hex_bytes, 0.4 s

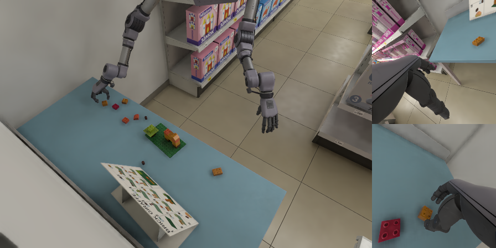R -585 1072 1058, -3 100 -1, -95 -3 -31, 52, tips 15 13 124, 24 80 125, 5 81 125, -11 40 66, -27 38 60. L 357 959 750, 0 100 0, -14 0 99, 96, tips 15 12 123, 26 -105 124, 5 -106 125, -16 -106 122, -40 -102 103. Base. Camera 1121, -3 79 61, 100 4 0

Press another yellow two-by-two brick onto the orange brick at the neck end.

7FF7FF86680080080080E7FF8378008027D78008007CF800800800800800800800800800800800800800000800800800800800800800800800800800800800800800800800800
